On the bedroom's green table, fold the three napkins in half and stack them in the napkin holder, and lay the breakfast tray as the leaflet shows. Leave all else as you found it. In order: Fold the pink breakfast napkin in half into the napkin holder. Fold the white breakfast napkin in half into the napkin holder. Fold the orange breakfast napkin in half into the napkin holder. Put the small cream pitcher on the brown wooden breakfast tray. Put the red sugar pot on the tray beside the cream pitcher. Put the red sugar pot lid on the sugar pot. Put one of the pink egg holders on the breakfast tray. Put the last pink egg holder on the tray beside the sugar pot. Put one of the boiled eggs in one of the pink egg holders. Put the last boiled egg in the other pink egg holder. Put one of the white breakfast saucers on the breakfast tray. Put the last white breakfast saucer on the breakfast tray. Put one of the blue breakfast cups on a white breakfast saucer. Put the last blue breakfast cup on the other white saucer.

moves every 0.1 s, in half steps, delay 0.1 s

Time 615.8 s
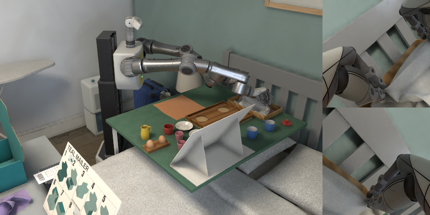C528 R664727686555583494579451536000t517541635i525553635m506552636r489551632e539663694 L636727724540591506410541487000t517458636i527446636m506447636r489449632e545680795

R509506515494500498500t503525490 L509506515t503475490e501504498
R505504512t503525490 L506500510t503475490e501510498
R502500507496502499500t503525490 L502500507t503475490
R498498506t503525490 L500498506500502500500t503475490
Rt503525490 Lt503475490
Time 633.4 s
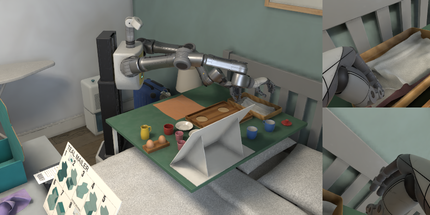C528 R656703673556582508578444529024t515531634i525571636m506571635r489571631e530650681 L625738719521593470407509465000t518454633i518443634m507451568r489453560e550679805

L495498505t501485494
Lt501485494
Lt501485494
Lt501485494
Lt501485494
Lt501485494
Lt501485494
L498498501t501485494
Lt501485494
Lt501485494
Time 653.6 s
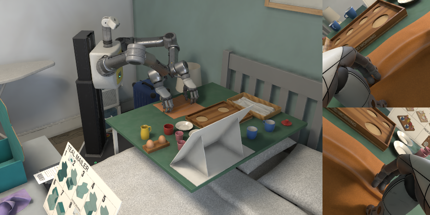C528 R507742703499600502558502419030t516534632i524574634m507587634r489579632e464636663 L546741731499600501442499582042t514476634i525416636m507419635r489422631e517668837

R494502509t498489503i501504502m500501501 L494502507502500501500i500501500m500505500
Rt498489503i501503502r500496500 L495502505i500501499m500505500
Rt499497501i501501500m500497500r500498500 Lt500496499i500505499m500501499
Rt500497501i500500501m500499501 Lt500501500i500501500m500501500
Rm500496501r500499500 Lt500501500i500504500m500501500
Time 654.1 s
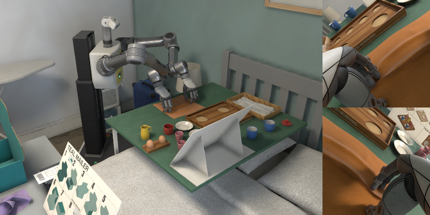C528 R507742704498600502558502418033t515531633i525573635m507588635r489575632e464636663 L546742731499600501442498582035t515471634i525415635m507425635r489425631e517668837

Rm500493501 Li500507500
Ri500501500m500489500 Li500511500m500501500
Rt500504499i500496499m500498500 Lt500496500i499503500m500501500
Rt501512497i500492498m500497499r500499500 Lt500501500i499500499
Rt500504499i500497499 Lt500498500i499504499m500501500r500502500
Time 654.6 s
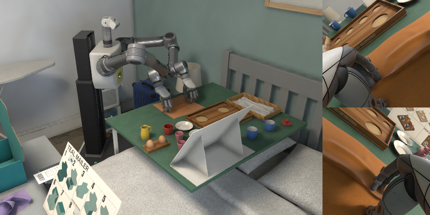C528 R507741703498600502558502418033t515530634i525571635m507587635r489574632e464636663 L546741731499600501442498582032t515471634i525419636m507426635r489425631e517668837

Rt500508498i500496499m500495500 L497502503t500491498i500509499m500503499r500504500
Rt500512496i499494498m500492499 Lt500501500i500503500m500500501r500500501
Rt500513496i499493498 Li500504500m500499500r500498500
Rt498488503i501509502m500501501r500501500 Lt499502501i500501500m500499500r500499500
Ri501510503m500499502 Lt501491498i500505499m500502499r500503500
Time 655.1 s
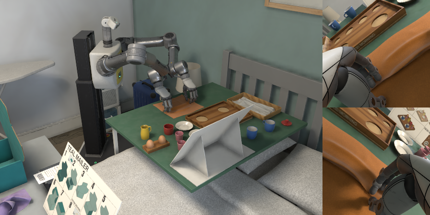C528 R507742704498600502558503418011t518545630i524562633m507584634r489574632e465636663 L546742731499600501442498582031t515471634i525421635m507427635r489426631e517668837

Ri501510502m499488501 Lt500501500i500501500m500499500r500499500
Rm499485501 Li500504501m500499501r500499500
Rm500484500 Li500503501
Rm500485499 Lt500501500i499500500r500501500
Rm500487498 Lt500501501i500504500r500499500
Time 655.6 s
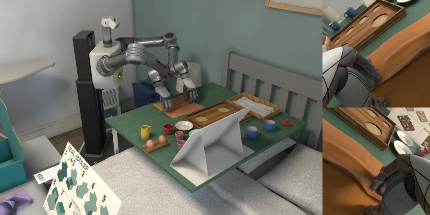C528 R507741703498600502558502418031t515528634i525574635m507576637r489574632e464636663 L546741731499600501442498582031t515472634i525423636m507426636r489426632e517668837

Rm500489498 Lr500499500
Rm500493498 Li500505500r500499500
Li500505499
Rm500503500 Li500506499
Ri500499500m500508501
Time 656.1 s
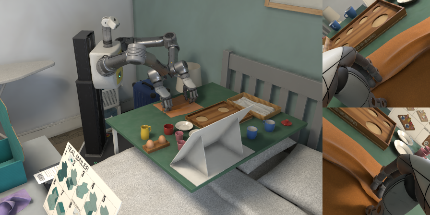C528 R507742704498600502558503418026t515528634i525575635m507565634r489574632e464636663 L546741731499600501442498582031t515472635i525424636m506426636r489425632e517668837

Rm500508501 Li499506499
hold
Ri500498500 Li499506498
hold
hold
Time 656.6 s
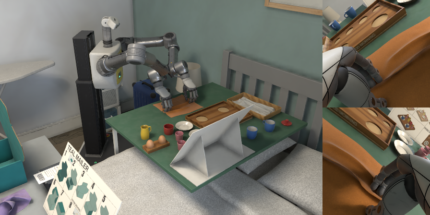C528 R507742704498600502558503418030t515528634i525575635m507573635r489574632e464636663 L546742731499600501442498582028t515472635i524430635m506426635r489425632e517668837

Rm500502500 Li500497501
Rt500498500i499499500m500504500r500502500 Lt500501500i501494502m500499500r500499500
Rt499497500i499501500m500505500r500503500 L497504503t500503500i501493501m500497500r500497500
R498506501t500498500m500502500r500501500 L498504501t500501499i500497500m500499500r500499500
Rt499496500i500504501m500503501r500504500 Lt499504499i500493500m500495500r500497500
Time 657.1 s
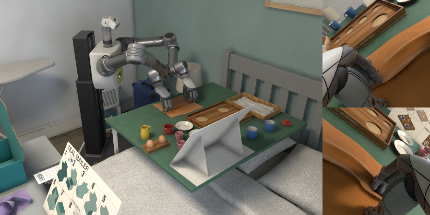C528 R507742704498600502558503418034t514526634i524575635m507577635r489577632e464636663 L546742732499600501442498582032t514474634i525427635m507425635r488423632e517668837

Rt500498500i500503501m500502501r500501500 Lt500501500i500495501m500497501r500499500
R499504498t499495500i500507501m500506501r500504500 L501504498t499504500i501490501m500493501r500496500
R501506496t500499500i500505501m500503501r500500499 L503504495t500502500m500494501r500498500
R503506495500500500500t499497500i500509500m500507500r500504500 L503504495t499505500i501486501m500490501r500495500
R504506493t500500499i500508501m500504501r500501500 L503502495t500501500i501489501m500493501r500499500
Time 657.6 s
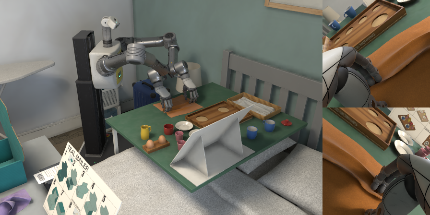C528 R507742703499600502558502419039t514522634i524575635m506578635r489580631e464637663 L546742731499600501442498582041t514478634i525423635m506421635r488419632e517668836

R504506493t499497500i500513501m500508501r500504500 L504504493t499503500i500486501m500491501r500497500
R502506492t500499500i501511501m500506501r500501500 L504504493r500499500
R502506492t499496500i501516500m500510501r500503500 L503504495t499505500i500486500m500490501r500495500
R504506493t500499500i501514500m500507501r500501500 L503504495t500502500i501489500m500494501r500498500
R504506493t499496500i501516500m500510501r500503500 L503504495501498498500t499504500i501488500m500492501r500495500
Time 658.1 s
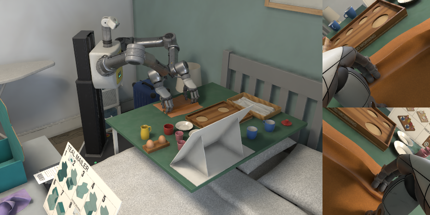C528 R508742702499600502558502419049t513518634i524584635m506583634r489584631e464637662 L547742730499600501442498582055t513483634i525411635m506413635r488415632e517668835

R504504493t500498500r500502500 L503504495r500497500
R504504493t499495500i501515500m500513501r500505500 L503504495t499506500i500491499m500489500r500494500
R502506494t499493500i501515500m500515501r500507500 Lt499507500i500490499m500486500r500493500
R501504496t499492500i501515499m500517501r500508500 Lm500486500
Ri500513499m500515501 Li500502501
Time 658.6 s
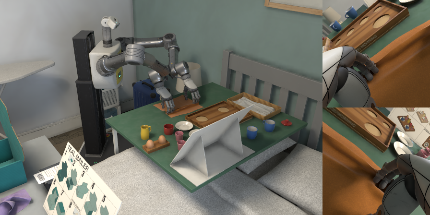C528 R508742701499600502558502419070t512511634i526601635m506593634r489592631e463637662 L548742729500600501442499581073t512491634i525397634m507405634r488406632e517669834

Ri500504500m500512501 Li500508501
Ri499493501 L499504498
Ri499489501 Li499508501m500495502
Ri500490501 Li499507500m500496502
L498504501i500507500m500497502
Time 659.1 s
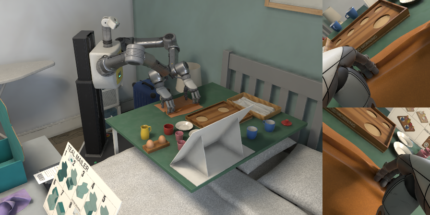C528 R509742701499600501558502419072t512508634i525597635m506596635r489594631e463637662 L548742728500600501441499581072t512492634i525405636m506402635r488406632e517669834

Ri500496500m501509502 Li500505500m500498501
Ri500496500 Li501500500
Ri500496500m501507502 Li500498500m500500501
Ri500499500 Li500497500
Ri500501500m500506501 Lm500501501
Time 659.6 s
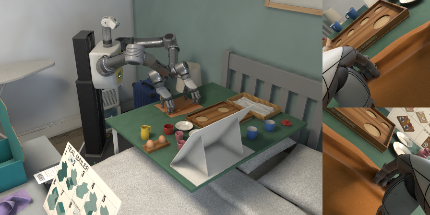C528 R509741701499600501558502418070t512508634i525592635m507596635r489594631e463637662 L548742728500600501441500581071t512492634i525407635m506402636r488406632e517669834

R500502500 L499502502m500502501
R498498499m500506501 L499498502
R498494499m501505501 L498494501m500503501
R498490499r500499500 L498490501i500501500m500501500
R499490502t501503500i500496500m500495499r500496500 L498488499t501497500i500504500m500503499r500504500
R499492502t501507500i500493500m499490499r500492500 L501490498t501493500i500507500m500506499r500507500
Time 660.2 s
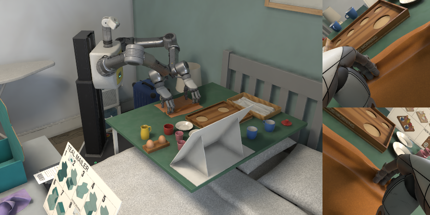C528 R509740700498600502558503419073t512508634i525593635m507601636r489594631e461636661 L548741728499600501442498581070t512492634i525407635m506405636r488406632e517667834

R500496500499500498500t502510500i500490500m499489499r500490500 L501496498t502490500i500510500m500509499r500510500
R501496498t502511500i500489500m500490500r500490500 L503498497500502500500t502489500i500511500m500510500r500511500
R501498498t502510500i500489500m500490500r500490500 L503496497498502499500t502490500i500511500m500510500r500511500
R501498498498500499500t501509500i500489500m500490500r500489500 L503496497t502491500i500511500m500511500r500511500
Rt501509500i500495500m500490500r500493500 L502498499t501492500i500505500m500511500r500506500
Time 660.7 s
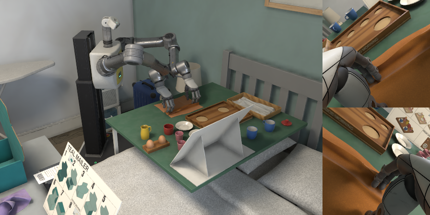C528 R509740700499600502558502419042t514522634i525577636m506584635r489579631e461636661 L549740727499600501442499582040t514477634i525423636m506419635r488422632e517667832

R500496500t501508500i500494500m500489500r500495500 L501498496t500498500i500504500m500505500r500504500
R501496498499500498500t500503500m500495500r500496500 L501496496t500497500m500504500
Rt500503500m500495500r500497500 L503496497498500499500i500503500m500501500
R500498500t500503499i500497499m500499499 Lt500501500i500501500
R499498502t500499500i500499500m500499500 Lt500499500i500499500
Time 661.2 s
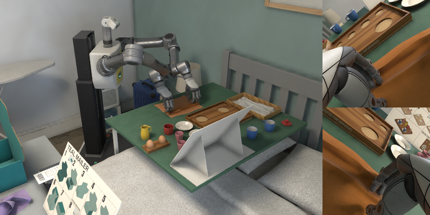C528 R510739699500600500558500419024t515530634i525570636m506572635r489570631e461636661 L550739725499600500442499582027t515471634i525429636m506427635r488427632e517668831

Rt499500500 Li500499500m500501500
Rt500507499i499496499m500497500
Rt500499500i500501500m500499500
Rt500499500m500499500
hold
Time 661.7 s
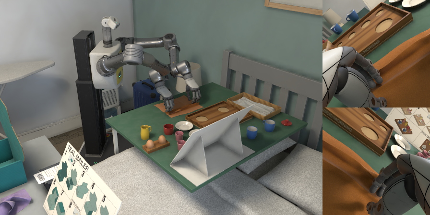C528 R510739699500600500558500419021t516532634i525569635m506570635r489570631e461636661 L550739725499600500442500582026t515471634i525428636m506428635r488427632e517668831

hold
R498500501 L498500501
R498504501 L498504501
R499506502 L498506501
R499506502 L498506501
R498504501 L498506501
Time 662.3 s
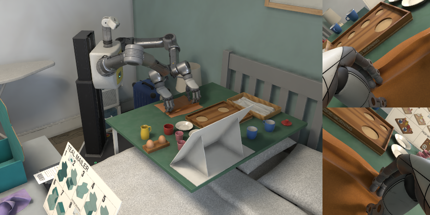C528 R510741699500600500558500419022t515531634i525570635m506570635r489570631e462637661 L550741725499600500442500582026t515471634i525428636m506428635r488427632e517669831

R498504501 L497506503
hold
R499500502
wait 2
R497500503 L499500502i500501500
R498502506498500499500 L499502502
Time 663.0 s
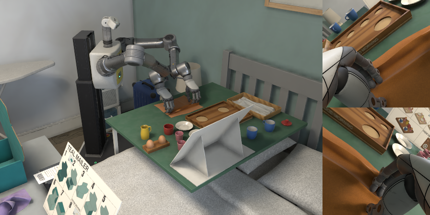C528 R510742699501600500558500418022t515531634i525570635m506570635r489570631e462637661 L550742725500600500442500582027t515471634i525428636m506428635r488427632e517670831

R498506506 L498504501499500498500
R498506506
R498506506499498502500t500500501
Rt500498501
R499504504t500503499i500496499m500498499r500497500
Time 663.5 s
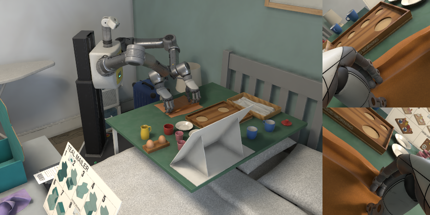C528 R510742699501600499558499419022t516533634i525571636m506570635r489570631e463637662 L550742725501600499442501582026t515471634i525428636m506429635r488427632e517670832

Rt500507498i500493498m500497499r500494500
Rt501512497i499491498m500496499 Lt500498500i500502500m500502500r500503500
R497504505t501516495i499488497m500495499 L497502505t500495499i500504499r500505500
R494504507t500512496m500496499 Lt501487497i499508498m500504499r500507500
Rt500508497i499490497m500497499r500498500 L494504507t502480494i499512496m500505498
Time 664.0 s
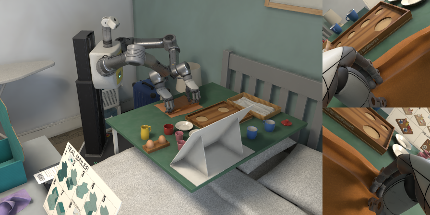C528 R510742699501600499558499419002t518547630i524565634m506565634r489564631e464637662 L550742726501600499442501582022t515468634i525429635m506430635r488431632e517670832

R494502507t497487505i501506502m500501502r500501500 L494502509t501483495i499511497m500505498
R494502507t497487505i501505502m500503502r500499500 L494500509t500490497i499507498m500504499r500502500
R494504507t498497501i500499500m500500501r500498500 Lt497514505i501492503m500497502
R495504505t501512496i499493498m500496499r500497500 L497500505t498512505i501495503m500499502
Rt501515494i499491497m500494498 Lt498508504i501499502m500502502r500501500
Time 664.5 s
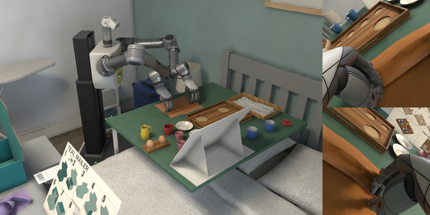C528 R509742700501600499559499419007t517542632i524564634m506566635r489562631e464637662 L549742727501600499442501582006t517458632i524437634m506435634r488436632e517670833

Rt500511496 Lt499503501i500497501m500499501r500502500
R497504503t499507498r500499500 L499504502t500493498i500503499m500502499r500504500
Rt499506498 Lt501485495i499508497m500504498
Rt499506498i499494499m500498500r500499500 Lt502482494i499510497m500506498
R498504501t500507497r500499500 L497504503t500488496m500504499
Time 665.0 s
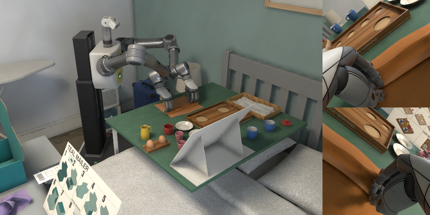C528 R509742701501600499559499419000t519550630i524561633m506561633r489560631e464637662 L549742727501600499442501582000t518452631i525439634m506438634r488440632e517670833

Rt499506497r500499500 L497504503t500492497i499507498
R495506503t499505498m500498499r500498500 Lt499496498i499505498r500502500
Rt499502500i500496499m500499500 Lt499501500i499503499m500500501
Rt499500500i500497499 L498506501t498503502i499502500m500499501
Rt498498502i500498500m500500501 Lt498505502i500500501m500498501
Rt498496502i500499500r500499500 Lt499504502
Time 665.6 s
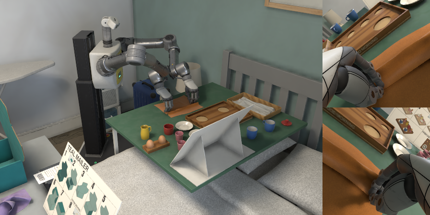C528 R509742700501600499558499419000t519549631i524560634m507560634r489558631e464637662 L549742727501600499442501582000t518452632i524440634m506440634r488442632e517671833

Rt498495502i500500501m500501501 Lt499503501r500501500
R498506501t499496501r500499500 Lt499508502i501496501m500498501r500495500
Rt499497501r500499500
R499500502500500500500 L499498502500500500500t499508502i501495502
Lt498509502i501495502
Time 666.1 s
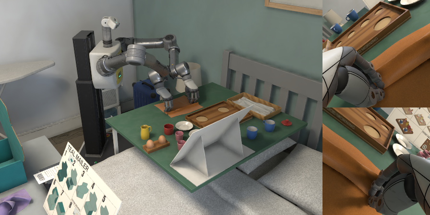C528 R509742700501600499558498419000t518544633i524560635m507560635r489557631e464637662 L549742727501600499442501582004t517458634i525439635m506438635r488437632e517670833

Rr500499500 Lt499507501i500496501
Lt499506500i500496500
hold
Lt499503501
Li500499500
Rt499498500 Lt500501501
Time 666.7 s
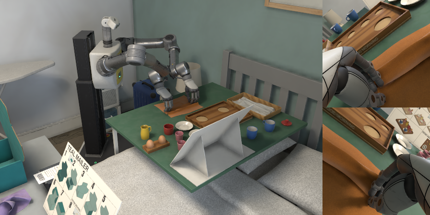C528 R509742700501600499558499419000t518544633i524559635m507560635r489556631e464637662 L549742727501600499442501582011t516464635i525435635m506438635r488437632e517670833

Li500502500
Rt499498501
Lt500501500i500502500
Lt500500501
R498500501i501501500 Li500501500
R498498501 L498500501
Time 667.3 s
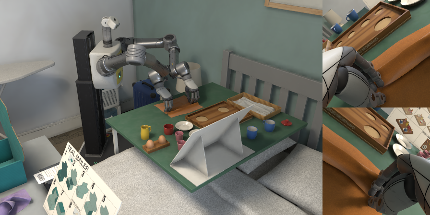C528 R509742700501600499559499419000t517544634i524560635m507560635r489556631e464637662 L549741727501600499442501582010t516463635i525437636m506438635r488437632e517670833

R498496501 L498498501t500500499
R499494502 L498496501t500500499
R499494502500502500500 L499494502500498500500i500499500m500499500r500499500
R498494501t499497500i500503500m500502500r500504500 L499494502t499503500i500496500m500495500r500495500
R498496501500500500500i500502500r500505500 L498496499t500501500i500498500m500498500r500497500
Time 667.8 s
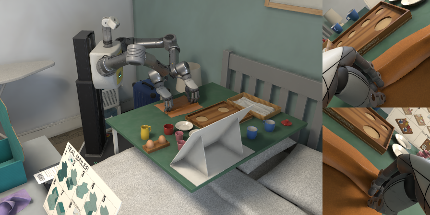C528 R509741700501600499558499418004t517541634i525561635m507561635r489557631e464637662 L549741727500600499442501581011t516463634i525436635m506436635r488435632e517670833

R498496499t499494500i500505500m500505500r500509500 L498496499t499504500i500495500m500495500r500495500
R500496500t500497500i500501500m500502500r500506500 L500496500t500501500i500499500m500499500r500499500
R500496500t499495500i500504500m500504500r500507500 L500496500t499504500i500496500m500496500r500496500
Rt499493500i500506500m500506500r500507500 L500496500t499505500i500495500m500495500r500495500
R498496499t499492500i500508501m500508501r500508500 L500496500
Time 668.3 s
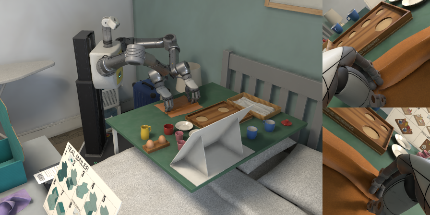C528 R509740700501600499558499419017t516534634i525567635m507567635r489568631e463637662 L550741726500600499442501581022t515468635i525430635m506430635r488429632e517670833

hold
Rm500503500
L498498501
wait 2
Lt500501500i500499500m500499500r500499500
R498500501498500499500 L497500503499502498500t500502500i500498500m500498500r500498500
R499502502 L497502503497502497500
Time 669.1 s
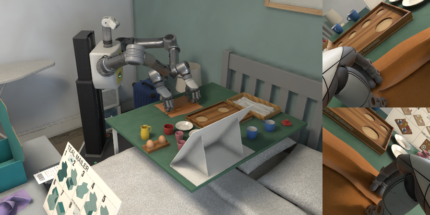C528 R509740700501600499558499419028t515529634i525572636m507573635r489573631e463637662 L550740726501600499442501581028t515471634i525427635m506427635r488426632e517670833

R499502504497500497500
R499502504 L499502504496500499500
R498502501499500498500 L497502503
hold
hold
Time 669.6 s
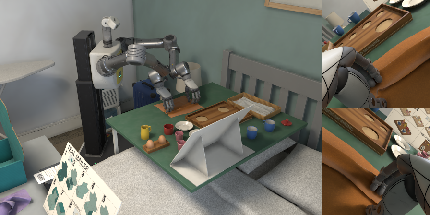C528 R509741700502600497558496419028t515529634i525572636m507573635r489573631e464637662 L550741726502600497442504582031t515473634i525426636m506426635r488425632e517672834

hold
R498498501498500499500 L498500501
R498502501 L497502503499500498500
R499504502498500499500 L497504503
R499506502
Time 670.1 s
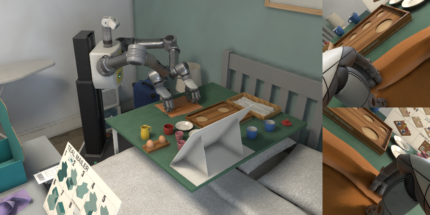C528 R509741700503600496558496419028t515529634i525572636m507573635r489573631e465637663 L549741726503600496442505582030t515472634i525426636m506426635r488425632e518672835

Lt500501500
L500506500
R500504500
Lt500501500
Rt500500501i500498499r500497500 Lt500499500i500501500r500503500
R501504498t501508499i499494499m500498500r500494500 L500504500t501492499i499505499m500502500r500506500
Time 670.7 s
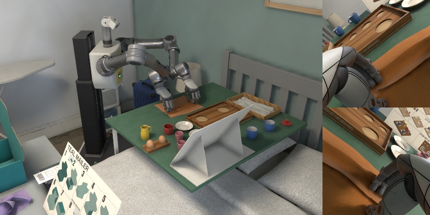C528 R509741700502600497558496419028t515529634i525572636m507573635r489573631e465637663 L550741726503600496442505582031t515473634i525426636m506426635r488425632e518672834

R503506497t501515496i499490498m500496499r500494500 L501504496t501485497i499509498m500504499
R503506495t502521494i499489497m500494498r500496500 L503504495t502479494i499511497m500506498
R504504493t502520494i499492497r500497500 L505504495t501482495m500505499r500503499
R501500496t500511496m500496499 L503500497t500489497i500505499m500504499r500503500
R500500500t499505499i500497500r500497500 L500498500t499496499i500503500m500503500r500503500
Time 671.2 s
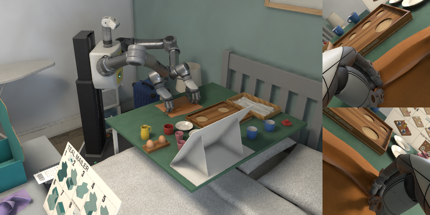C528 R510742698502600496558496419002t518546630i524561633m507567633r489566631e464638662 L551742725503600496442505582002t518453629i524438633m506433633r488432631e517673833

R498500501t499505498m500498500 L498500501t499496499i500504499m500503500r500503500
R498502501t499506498i500496499r500498500 Lt499497499i500504499r500503500
Rt499506498i499495499m500498500r500498500 L498502501t499500501i500502500m500501501r500503500
Rt499503500i500497500m500499501r500498500 Lt498504502i500500501m500499501
Rt499500501i500498500m500500501 Lt498505502i500499501r500502500
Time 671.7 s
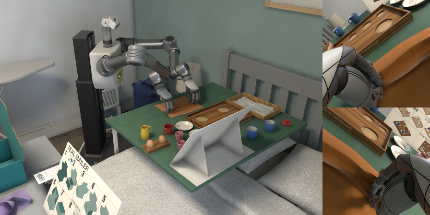C528 R510742698503600496558495419000t518546631i524560634m507564634r489562631e465638662 L551742724503600496442505582001t518455631i524439634m506436634r488437632e517673833

Rt499499501i500499500r500498500 Lt498505502m500499501r500502500
R499504502t499497501r500498500 L499504502t498505502r500502500
Rt499496502i500501501m500501501 Lt498506502i501498501
Rt499495502
Rt499501500i500498500m500499500r500499500 Lt499501500i500501500m500501500r500501500
Rt500508497i500494498m500497499 Lt500494498i499505499m500503500
Rt500511496i499493498m500496499r500499500 Lt500489496i499507498m500504499
Rt500511496i499493497 Lt500489496i499507498
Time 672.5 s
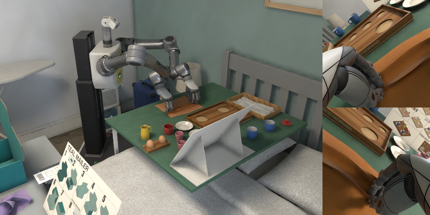C528 R510742698503600496558495419000t518545632i524559634m507561634r489559631e465638662 L551742724503600496442505582000t518454631i524439634m506438634r488440632e517673833

Rt500512495i499492497m500498499r500499500 Lt500490497i499508498m500503499r500501500
Rt500512495m500498499r500499500 Lt500490496i499508497m500503499
Rt500512495 Lt500489496i499509497r500502500
Rt500512496 Lt500489496
Rt500512496 Lt500489496m500502500
Rt500512496r500499500 Lt500489496
Rt500512496 Lt500489496i498510497r500501500
Rt500512495i498491497 Lt500488495m500502499
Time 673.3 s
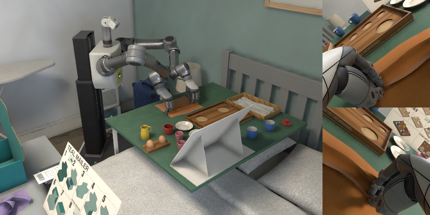C528 R510742698503600496558495419000t518546632i525560634m507560633r489557631e465638662 L551742724503600496442506582000t518453632i524439635m506442634r488443632e517673833

Rt501512495i498490497m500497500 Lt501488495r500501500
Rt501512495 Lt501487495i499511496r500501500
Rt501512495r500499500 Lt501487495
Rt501513495m499497499 Lt501487495
Rt501514495 Lt501487495m500502499
Rt501514495i499490497 Lt501487495
Rt501514494i499490496r500499500 Lt501487495
R499504502t501514494i499489496 L496504501t501487495r500501500
R499502502t501515494m500497499 Lt501487495
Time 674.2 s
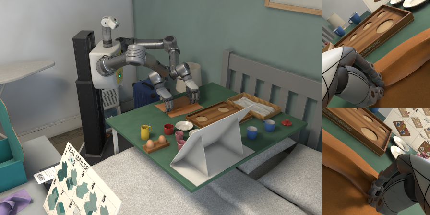C528 R510742698503600496558495419000t518546632i525559635m506559634r489555631e464638662 L551742725503600496442505581000t518453632i525440635m507441634r488444632e517673833

R499498502t501515494 L498500501t501487495m499503499
R499494502t501515494 L498494501t501487494
R499488502t501515494 L496488501t501487495
R497482503t501514495r500499500 L498480501t501487495
R497478503t501514495 L497478503t501488495
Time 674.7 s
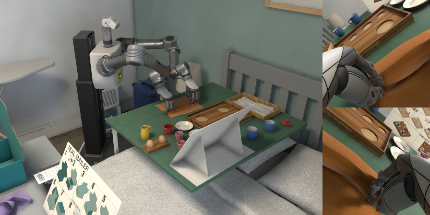C528 R511740698503600496558495419000t518546633i526559635m506559634r489555631e463637662 L551740724503600496442505582000t518452632i526439635m506442634r488445632e517671833

R498478501t501514495m500497499 L497480503t501487495i497512496
R498480501t501515494i497489496m500496498 L498480501t501487495
R498482501t501515494i497488496 L499480502t501487494
R499484502t501515494 L499484502t501486494m500503499r500501500
R499488502t501515494r500499500 L498488501t501486494i498512495
